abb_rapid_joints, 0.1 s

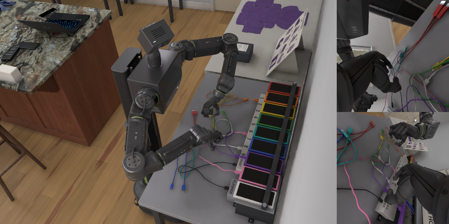R joints 65 75 -70 132 91 -51 -43, 407 -175 140, 34 1 -94, -1 100 0, 16, tips 14 19 91, 14 59 91, 5 37 62, -8 34 55, -18 33 50. L joints 80 47 -93 129 110 -47 -94, 326 6 120, 27 -49 -83, 87 49 0, 16, tips 14 -19 91, 14 -59 92, 5 -37 62, -8 -34 55, -18 -33 50. Torso joints 742. Base. Camera 703 -1097 1370, -35 61 -71, 92 39 -11
T_ROB_R: MoveAbsJ [65.4,74.6,-69.7,132.3,91.1,-50.9,-43.4], vmax, fine, tool0;
T_ROB_R: g_MoveTo 16.0;
T_ROB_R: Set_thumb [14.0,19.4,90.8];
T_ROB_R: Set_index [14.1,59.2,91.4];
T_ROB_R: Set_middle [5.2,36.9,62.0];
T_ROB_R: Set_ring [-8.2,34.0,55.1];
T_ROB_R: Set_little [-17.9,33.1,50.4];
T_ROB_L: MoveAbsJ [79.6,47.0,-92.7,128.5,110.5,-47.4,-94.5], vmax, fine, tool0;
T_ROB_L: g_MoveTo 15.9;
T_ROB_L: Set_thumb [14.2,-19.3,90.9];
T_ROB_L: Set_index [14.0,-58.7,91.7];
T_ROB_L: Set_middle [5.2,-36.8,61.9];
T_ROB_L: Set_ring [-8.1,-34.1,55.0];
T_ROB_L: Set_little [-17.9,-32.8,49.8];
Set_torso [741.9];
Set_base [0.0,0.0,0.0];

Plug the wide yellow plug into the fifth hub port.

T_ROB_R: MoveAbsJ [65.4,74.6,-69.7,132.4,91.0,-50.9,-43.1], vmax, fine, tool0;
T_ROB_R: g_MoveTo 16.1;
T_ROB_R: Set_thumb [13.9,18.9,90.7];
T_ROB_R: Set_index [13.8,59.1,91.3];
T_ROB_R: Set_middle [5.2,36.9,61.4];
T_ROB_R: Set_ring [-8.3,34.2,55.0];
T_ROB_R: Set_little [-17.8,33.2,50.5];
T_ROB_L: MoveAbsJ [79.5,47.1,-92.7,128.7,110.4,-47.4,-94.5], vmax, fine, tool0;
T_ROB_L: g_MoveTo 15.7;
T_ROB_L: Set_thumb [13.9,-19.7,91.2];
T_ROB_L: Set_index [14.0,-58.4,91.9];
T_ROB_L: Set_ring [-8.1,-34.1,55.1];
T_ROB_L: Set_little [-17.7,-33.0,49.7];
Set_base [-3.0,-1.4,3.0];
